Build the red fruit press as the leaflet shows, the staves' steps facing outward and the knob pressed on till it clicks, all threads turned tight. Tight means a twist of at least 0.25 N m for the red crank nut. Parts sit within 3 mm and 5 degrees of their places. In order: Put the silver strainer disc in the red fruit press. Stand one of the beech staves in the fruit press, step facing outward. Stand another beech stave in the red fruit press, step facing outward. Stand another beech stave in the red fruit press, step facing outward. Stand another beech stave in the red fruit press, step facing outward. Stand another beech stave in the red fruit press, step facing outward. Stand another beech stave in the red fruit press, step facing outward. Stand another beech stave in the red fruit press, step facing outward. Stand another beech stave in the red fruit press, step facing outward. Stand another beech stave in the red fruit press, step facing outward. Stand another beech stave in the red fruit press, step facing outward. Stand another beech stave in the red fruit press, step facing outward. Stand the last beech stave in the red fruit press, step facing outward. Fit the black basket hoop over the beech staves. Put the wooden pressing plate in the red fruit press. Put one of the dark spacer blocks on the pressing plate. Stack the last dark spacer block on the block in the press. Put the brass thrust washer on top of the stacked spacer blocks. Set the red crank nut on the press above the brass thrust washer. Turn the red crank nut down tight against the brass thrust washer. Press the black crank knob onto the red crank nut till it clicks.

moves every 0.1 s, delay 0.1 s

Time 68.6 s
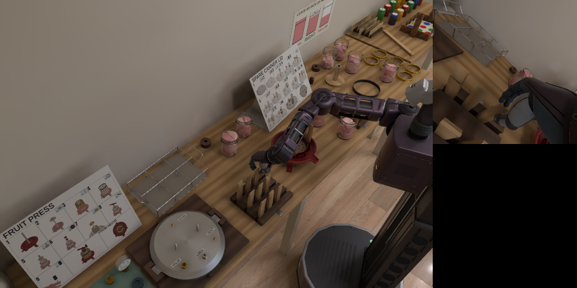C547 R542800489500600500430500571020t512523604i520555606m506555605r492533556l482533550e602733520

hold
Rt500505500i500494500m500495500
hold
Rt500505500i500494500m500495500
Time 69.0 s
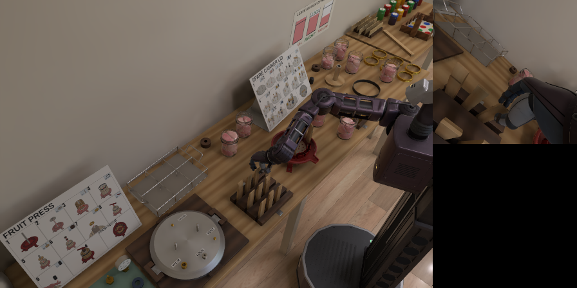C547 R542800489500600500430500571018t512524604i520554606m506554605r492533556l482533550e602733520

Rt500504500i500494500m500494500
Rt500504500i500494500m500495500
Rt500504500i500493500m500494500
Rt500501499i500498499m500499499
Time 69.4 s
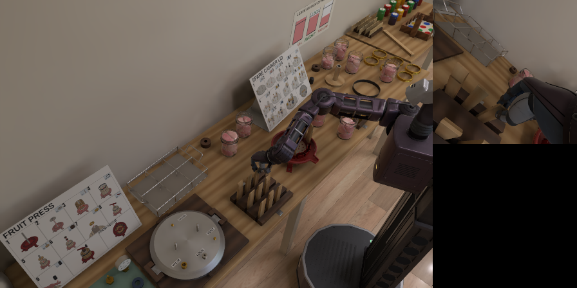C547 R542800489500600500430500571005t512529605i520546606m506547606r492533556l482533550e602733520

Rt501505498i499497498m499498498r500501498l500500499
R501486500t501506498i499499499r500500498l500500498e501484500
R502461501501498500500i500500499r500500497e504461502
R507448507501491500500i500500499m500499500l500500498e511452515
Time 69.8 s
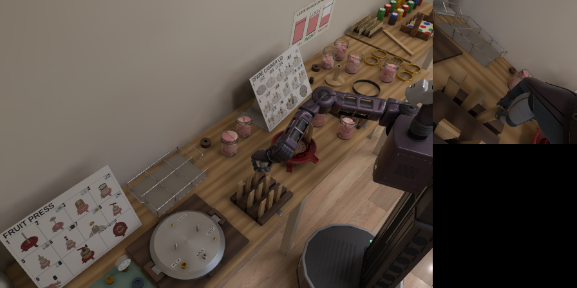C547 R542799489500600500430500571004t512528605i519544606m505545604r492534554l482533549e602731520

R516453516500481500500
R522467523500474500500
R523475525500471500500r500501499l500501499
R524479524500470499500
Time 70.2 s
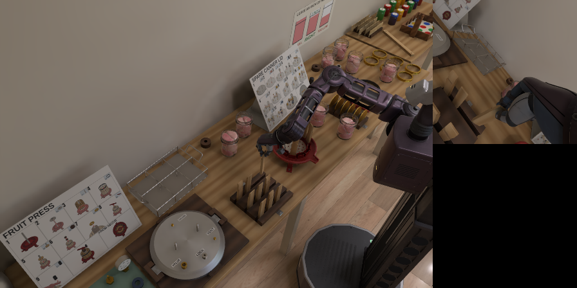C547 R547781495499600500416499554004t512528605i519543606m505546605r492534552l482533547e609715532

R524479523500470499500e538487544
R524479524500471500500e541488541
R523480524500471500500
R523481524500471499500
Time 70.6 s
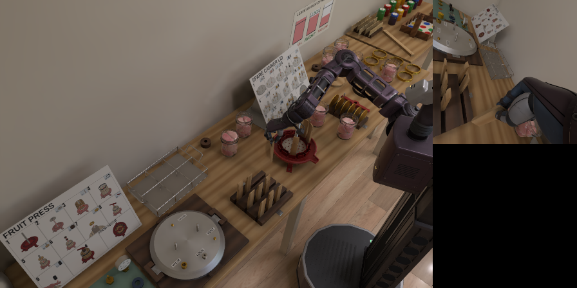C547 R558771507499600500400499510004t512528605i519543606m505546605r492534551l482534546e625710550

R523480524500470499500
R523479524500470499500
R522479524500471500500
R522480524501471500500
